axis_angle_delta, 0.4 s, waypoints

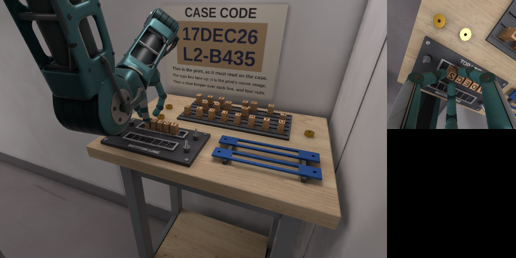R 330 210 61, 3 2 -100, 36 -93 0, 28, tips 0 -20 152, 21 12 152, -21 12 152. Base. Camera 0 -308 354, 61 62 -50, 70 -71 -1

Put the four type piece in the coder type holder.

position: 6.1 -2.1 1.6; rotation: 0.07 -0.16 -0.98 0.6; gripper: 2.8; thumb: 0.0 -0.2 0.1; index: -0.2 -0.1 0.0; middle: 0.2 -0.1 0.0
base: 0.0 0.0 0.0
